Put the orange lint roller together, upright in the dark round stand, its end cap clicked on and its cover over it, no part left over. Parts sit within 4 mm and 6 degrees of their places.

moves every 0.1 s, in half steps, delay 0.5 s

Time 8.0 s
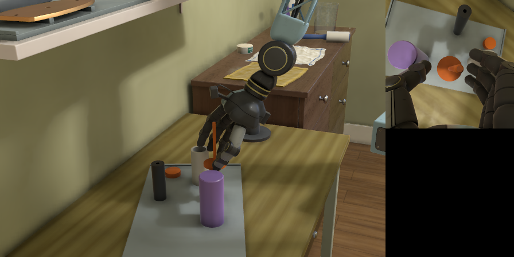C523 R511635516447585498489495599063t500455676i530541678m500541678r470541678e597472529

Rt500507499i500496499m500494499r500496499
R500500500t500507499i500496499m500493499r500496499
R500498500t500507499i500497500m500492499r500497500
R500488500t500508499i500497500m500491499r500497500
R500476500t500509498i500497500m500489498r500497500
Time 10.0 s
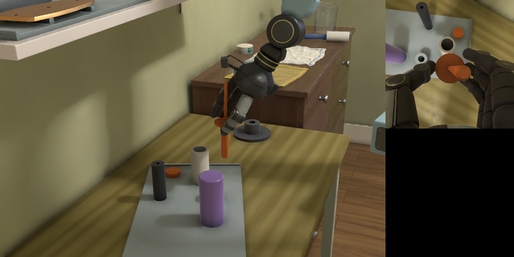C523 R520622542447585506505496600054t500461676i530533678m500538679r470533678e616464534

R536504600500524500500
R536502600503522500500t500502500m500495499
R536500600503522500500t500503500m500494499
R534498602501522499500t500504499m500493499
R536496603500520500500t500505499i500499500r500499500
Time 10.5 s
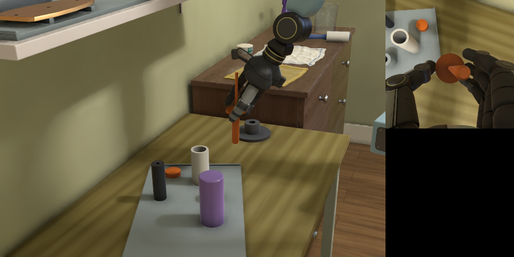C523 R530624573450585518528496596053t500461676i530532678m500538679r470532678e619464547

R535496599500518500500
R535498593501516499500
R528502577501512499500t500504499m500494499
R520506560500508500500
R513512537i500501500r500501500
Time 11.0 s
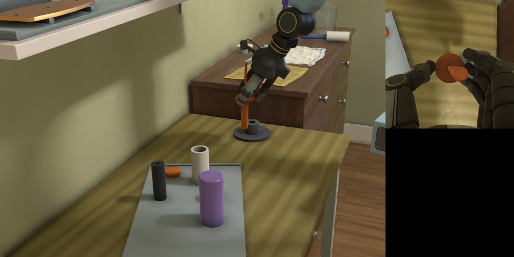C523 R538624598454585527545496589053t500461676i530533678m500538679r470533678e621465553

R505514514503502500500t500503500
R501510501503502500500
hold
Rt500504499
hold
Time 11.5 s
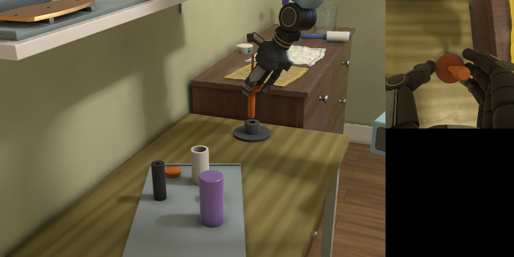C523 R546625619458585531554496584053t500461676i530532678m500538679r470532678e624467565

R499500499
R499502501496500498500
R498506504493500498500i500499500r500499500
R500508503493500498500m500493499
R501508501t500505500
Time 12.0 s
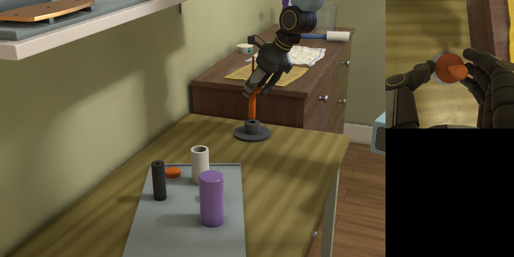C523 R546627620458585533555495583053t500461676i530533678m500538679r470533678e623468565

R500512500
R500516500m500494499
R500522500t500503499i500501500r500501500
R501524499
R501528499t500502499m500495499
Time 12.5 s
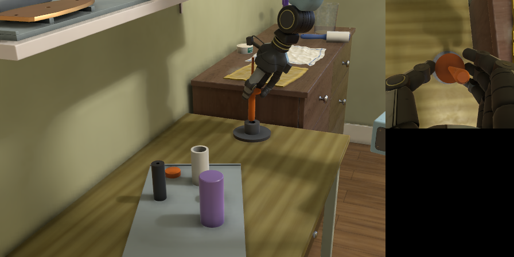C523 R546628620459587529555498583053t500461676i530532678m500538679r470532678e623469568

R500528500e478516518
R500524500t500504499m500494499
R500518500t500505499i500499500r500499500
Rt500506499m500493499
R500502500
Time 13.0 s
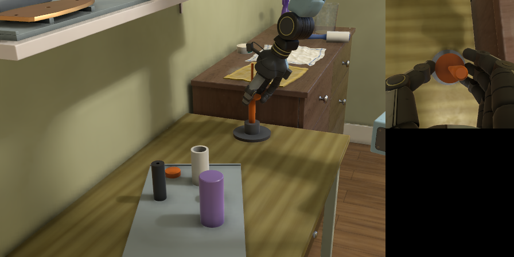C523 R546635620459587529555498583054t500461676i530533678m500538679r470533678e620472573

hold
Rt500504499m500494499
Rt500503500m500495499
R501500499t500501500m500498500
R501502499t500499500m500501500
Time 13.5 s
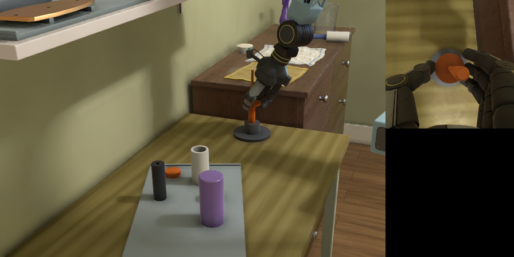C523 R546639620459586529555498583053t500461676i530532678m500538679r470532678e617474575

Ri500501500r500501500
Rt500499500i500502500m500501500r500502500
Rt500499500m500501500
Rt500497500i500504500m500503500r500504500
R507492496t500494500i500509500m500506500r500509500
R515482489i500509500m500505499r500509500
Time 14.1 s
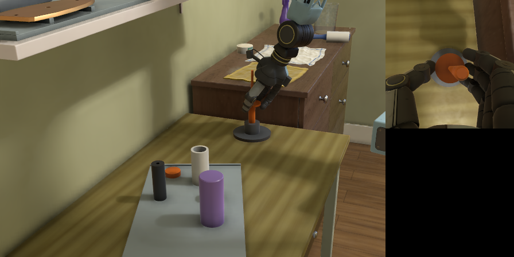C523 R546639620459586529555498583055t500460676i530532678m500539679r470532678e617474576

R528462477501498501500m500502499
R537446466
R540434455501498501500m500499500
R532428446
R511428438501498501500
R490434433500496503500
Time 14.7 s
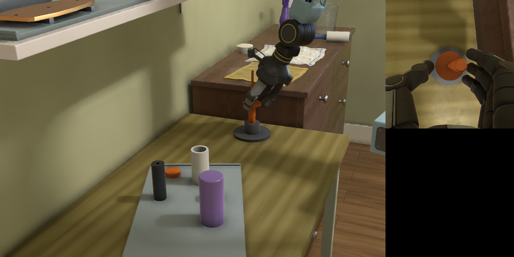C523 R547637619459587529555498583065t500456676i530540678m500544679r470540678e618473574

R478454444
R477476464500498500500
R477488475500498500500
R477490478501498501500
R480490478
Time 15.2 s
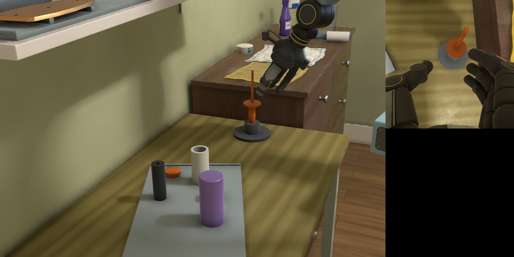C523 R555618604456585530553498585066t500454676i530543678m500544678r470543678e637460549

R480492478501498501500
R480490478
R478492479e499500490
R474494475501498501500e495502491
R467496470
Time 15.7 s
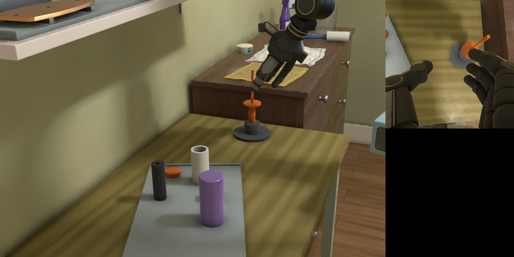C523 R550613596455585529552498585066t500454676i530543678m500544678r470543678e637459541

R467496470501498501500
R468496472500496503500
R468496472
R452498457501496501500
R427502434503494503500e460508483
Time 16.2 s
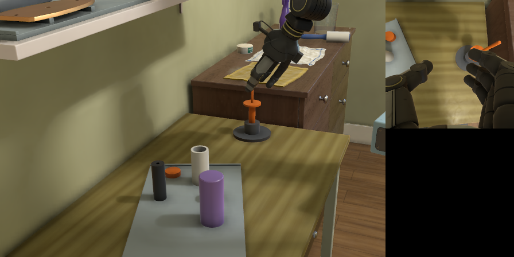C523 R545611590454584529551498586066t500454676i530543678m500544678r470543678e636459537

R412506420504494504500e450512487
R415508423503494506500e448514485
R422510422504492507500e450514484
R422510422504490507500
R422512422504490507500
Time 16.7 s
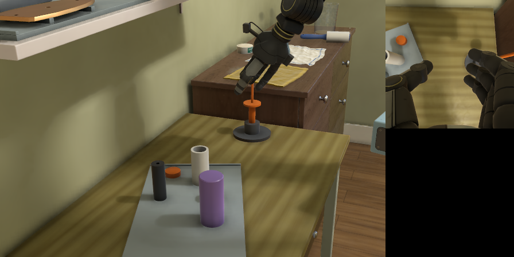C523 R535610582452583529549498587066t500454676i530543678m500544678r470543678e631460533

R424514421504492507500
R424518421504492507500
R425520422504490507500
R425522422504490507500
R428524422504490507500
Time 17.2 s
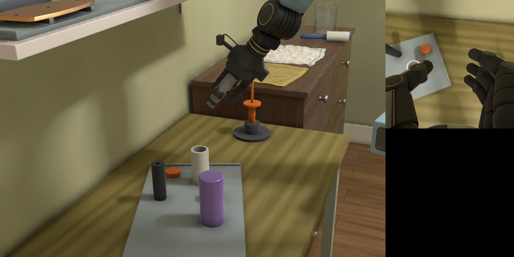C523 R511613558446579528542497591066t500454676i530543678m500544678r470543678e613465528

R429528421503492506500
R431530425503492506500
R442532434503494506500
R455534449501496504500e451536477
R474530472501496504500e465526486
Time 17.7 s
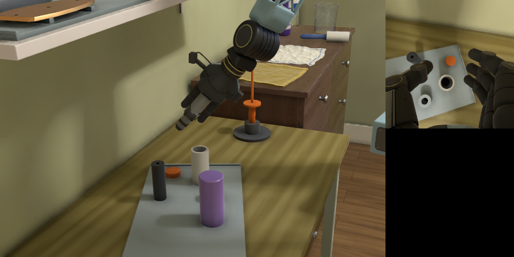C523 R493618539440575527536495593066t500454676i530543678m500544678r470543678e600471522

R490524490
R499514499
hold
hold
hold
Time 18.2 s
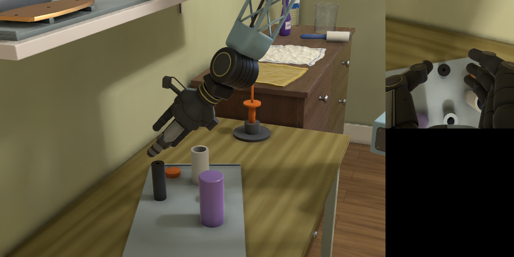C523 R475627519435572525530494595066t500454676i530543678m500544678r470543678e583482514

hold
R503516500t500501500i500499500m500499500r500499500
R503532500t500505500i500495500m500495500r500495500
R501544501t500508500i500492500m500492500r500492500
R501548501t500511500i500490500m500490500r500490500
